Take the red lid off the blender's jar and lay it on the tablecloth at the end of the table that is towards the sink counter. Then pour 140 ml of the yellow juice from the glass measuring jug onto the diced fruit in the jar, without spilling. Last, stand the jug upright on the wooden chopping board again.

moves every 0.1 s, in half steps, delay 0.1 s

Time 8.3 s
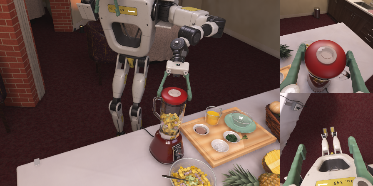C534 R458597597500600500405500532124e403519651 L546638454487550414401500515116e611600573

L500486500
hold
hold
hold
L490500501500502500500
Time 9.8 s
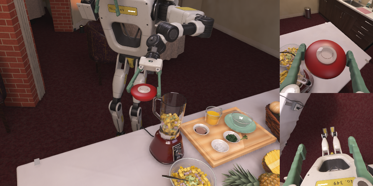C534 R458597597500600500405500532124e403519651 L508636452478550416403500526116e586598559

L428498497500506500500
L451498499500504500500
L471500501
L488500500
hold
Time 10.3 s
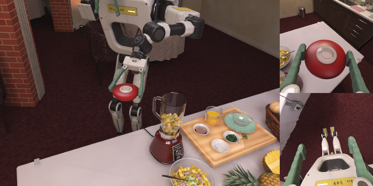C534 R458597597500600500405500532124e403519651 L493636451475550417404500529116e577598556

L500500500
hold
hold
R500508500 L500510500
R499520497501500498500e490520482 L500524500e504530493
R496538491504500498500e484540469 L500538500503500499500e506550487
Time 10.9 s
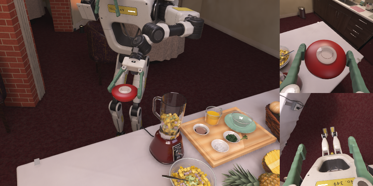C534 R458599597501600500405501532124e402520649 L493639451475550417404500529116e577600556

R494560484508500498500e485556457 L499546497e507560485
R494572480511500498500e485562453 L499538494e509560487
R494588480512500496500e481570445 L500548500e508566488
R494586484512500496500e481570448 L499546502e508564488
R496572488509500496500e485564460 L500536500e506554490
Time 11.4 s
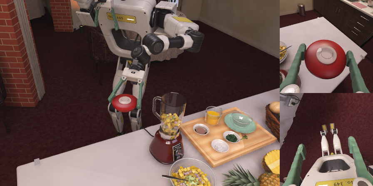C534 R456621592504599511405500532124e397539635 L493653451475551418404500529116e579618552

R496564491507500497500e489558469 L500534500e504552490
R498560492506500499500e489558472 L500534500e504552490
R498562492506500499500e489558472 L500534500e503552492
R497558493507500497500e492554476 L500534500e503548492
R497556493507500497500e491554477 L500536500e503548495
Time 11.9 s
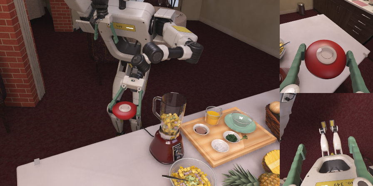C534 R456640589506598518405500532124e394555627 L493665451475551418404500529116e580633549

R497554493506500499500e492552479 L500536500e503548495
R498550496e495548482 L500532500e503546495
R499548497504500498500e494548484 L500532500e503544495
R499552497506500499500e494550484 L500536500e503548495
R499550494506500499500e495548485 L499536502e502548497
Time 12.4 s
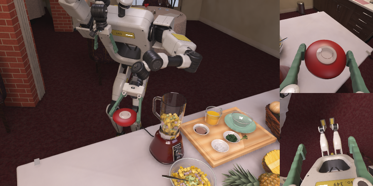C534 R455653588508597522405500532124e392569622 L493674451475551418404500530116e580646548

R499544494e494546487 L500534500e502544497
R498546496503500499500e494546487 L500534500e502544497
R499548497504500498500e494546487 L499536502e502546497
R499548497504500498500e494546487 L500538500497500501500e502546497
R498548496503500499500e495548485 L498538499e502548497
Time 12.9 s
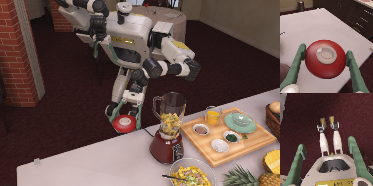C534 R455668587509596526405501532124e391582618 L493685451475550417404500529116e580659547

R498548496503500499500e495548485 L500538500e500550496
R499550494504500498500e495548485 L500540500e500550496
R499550494504500498500e495548485 L500540500e499550494
R498546496503500499500e497546486 L500536500e499550494
R499538497503500499500e499542490 L500530500e497546493
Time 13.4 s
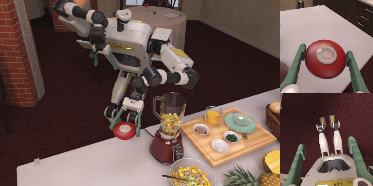C534 R454680585510595529405501532124e389595614 L493695451474550417404500530116e580673546

R499528497e500532493 L500522500e496540495
R498518499e500520496 L500510500e495528497
hold
hold
hold
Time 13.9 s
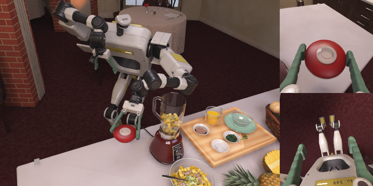C534 R454684585510595529405501532124e389600613 L493697451474550417404500529116e579679545

hold
hold
hold
hold
L490502496500502500500
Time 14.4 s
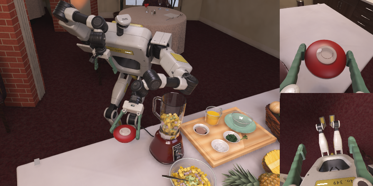C534 R454684585510595529405500532124e389600613 L493697451474550417405500530116e579679545

L475506491
L452510481500502500500
L436514473500504500500
L421518468500506500500
L413518466499506502500
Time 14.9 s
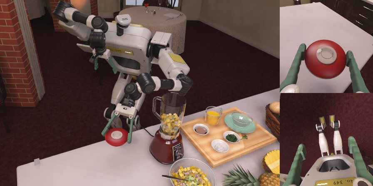C534 R454684585510595529405500532124e389600613 L476701444471551419406500534116e567679541

R500500500 L409518463497506501500
L409520463497506501500
L408520465500506500500
L408518465500508500500
L409518463497508501500
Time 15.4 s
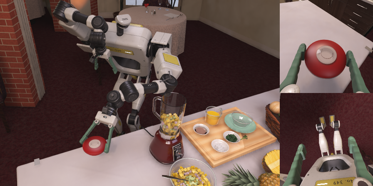C534 R454684585510595529405500532124e389600613 L453706435466551421408500539116e543678538

L413518466497506501500
L426518471497504501500
L440522476499504502500
L449528479
L464542486498502499500
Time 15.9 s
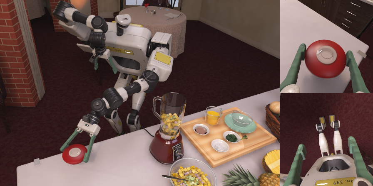C534 R454684585510595529405500532124e389600613 L434712427462550422410499543116e517675542

L479554492
L492552495
L498540499
L502530501
L500520500
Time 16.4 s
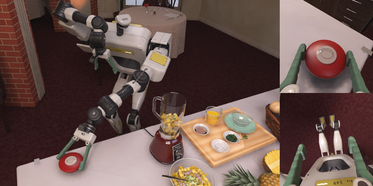C534 R454684585510595529405501532124e389600613 L431725426462550422410500544116e509679546

hold
hold
hold
L500504500500500500510
hold
hold
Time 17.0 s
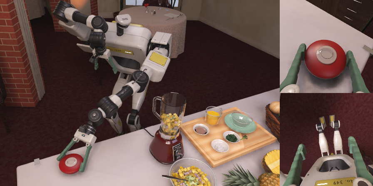C534 R454684585510595529405501532124e389600613 L431725426462550422410500544119e508680546

hold
L501498503
L504492509
L510486518
L517478530
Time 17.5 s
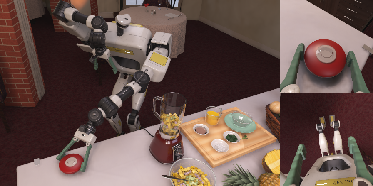C534 R454684585510595529405501532124e389600613 L432724427462550422410500543124e515681544

L520472539
L521464545
L525456554
L531452560
R500500500502500501500 L531454560
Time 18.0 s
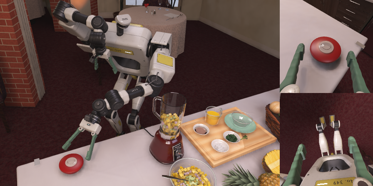C534 R454684585511595529405501532124e389600613 L439713442462549422410500543124e536682539

L526460552
L518472538
R500500500 L510482521
L504492509
hold
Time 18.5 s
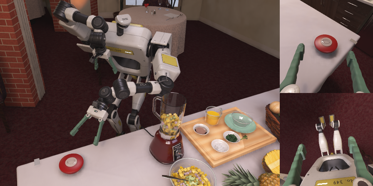C534 R454684585510595530405500532124e390600613 L444706451462550422410500544124e544682539

L498500499
hold
L500500500
R500496500 L500496500
R500488500e500488504 L500488500e499488502
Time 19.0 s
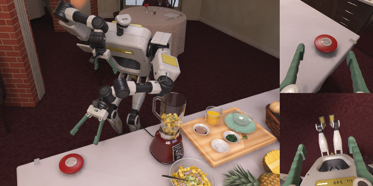C534 R454684585510595530405500532124e390600613 L443706451462550422410500544124e544682539

R502480501e500476507 L499476502e500476504
R502470501498502499500e502466508 L499468502e500466504
R499462502e504460512 L499462502e498460506
R499456502e509452515 L500454500e498456506
R500448500e513446520 L501446498500500500500e497452505
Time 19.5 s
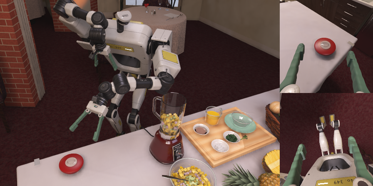C534 R454675585511595529405501533124e391590616 L443696451462550422410500544124e543672540

R500452500e511450516 L501452498e500454504
R500460500e510456511 L502458501e500458504
R500462500e510458511 L500462500e500460504
R498464499e510456511 L499462497e500460504
R500462500e509456513 L500462500e500460504
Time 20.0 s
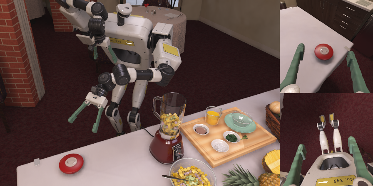C534 R454663585511595529405501533124e394577620 L443683451462550422410500544124e542660541

R500460500e510456511 L499460502e500458504
R500458500e511454512 L499458502e498458506
R500460500499500502500e510454511 L500458500e498458506
R500458500e510454511 L501458498e500454507
R500456500e509454513 L500456500e500452507
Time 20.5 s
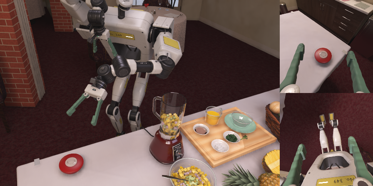C534 R454651585510595529405500533124e397564623 L443671451462550422410500544124e542647543

R500460500e507456512 L499458502e500454507
R500460500e507456512 L499458502500500500500e500454507
R500458500e509454513 L500456500e499454509
R500458500e509454513 L501456498e499452509
R500460500e509456513 L500460500e498452511
